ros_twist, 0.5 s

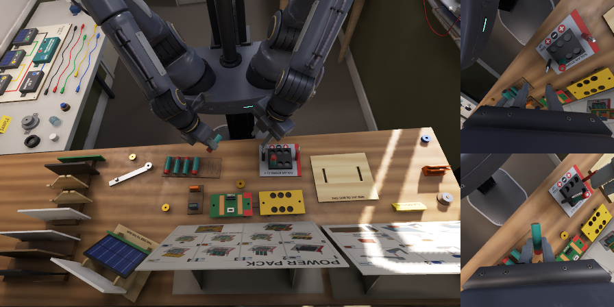R 361 -61 969, -1 33 -95, 65 72 24, 17. L 368 94 1006, -1 -36 -93, 76 61 -24, 34. Base. Camera 787 77 1659, -49 -10 -87, 0 99 -11

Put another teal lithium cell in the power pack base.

right_twist: {linear: {x: -0.027, y: 0.074, z: 0.062}, angular: {x: 0.65, y: 0.66, z: -1.13}}
right_gripper: {position: 0.000}
left_twist: {linear: {x: -0.042, y: -0.080, z: 0.078}, angular: {x: -0.63, y: 0.73, z: 1.19}}
left_gripper: {position: 0.034}
cmd_vel: {linear: {x: 0.000, y: 0.000}, angular: {z: 0.000}}
